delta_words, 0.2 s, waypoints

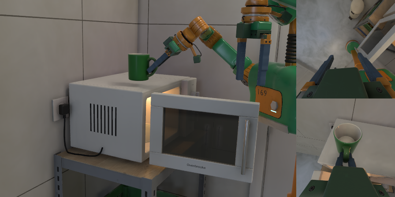R 16 135 1179, -68 68 27, 37 0 93, 14. L 259 109 804, 0 100 0, -30 0 95, 80. Camera 419, 0 20 98, 100 -2 0

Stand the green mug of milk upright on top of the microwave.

R left 13 down 11 away 8 tipleft 1 close 14 L right 1 tipaway 0
